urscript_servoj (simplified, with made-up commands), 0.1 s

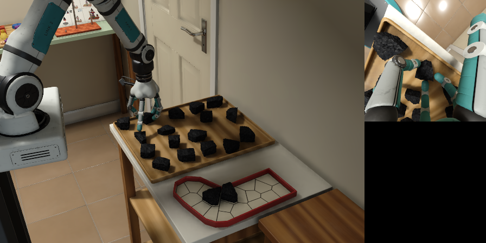R joints -34 35 113 1 32 41, 461 272 39, 0 1 -100, 99 -13 -1, 45, tips 0 -30 147, 113 -37 129, 18 24 147, -19 25 147, -109 -35 133. Torso joints 680. Base. Camera 217 -1089 849, 23 82 -52, 96 -29 -3
servoj([-0.5909, 0.6114, 1.9704, 0.0173, 0.5578, 0.7104])
rq_move(183)
set_thumb([0.000, -0.030, 0.147])
set_index([0.113, -0.037, 0.129])
set_middle([0.018, 0.024, 0.147])
set_ring([-0.019, 0.025, 0.147])
set_little([-0.109, -0.035, 0.133])
set_torso([0.680])
set_base([0.000, 0.000, 0.0000])

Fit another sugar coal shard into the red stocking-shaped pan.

servoj([-0.5903, 0.6154, 1.9710, 0.0169, 0.5524, 0.7099])
rq_move(196)
set_thumb([0.000, -0.025, 0.147])
set_index([0.113, -0.037, 0.130])
set_middle([0.015, 0.020, 0.147])
set_ring([-0.016, 0.021, 0.147])
set_little([-0.112, -0.036, 0.129])
set_base([0.000, 0.000, -0.0001])
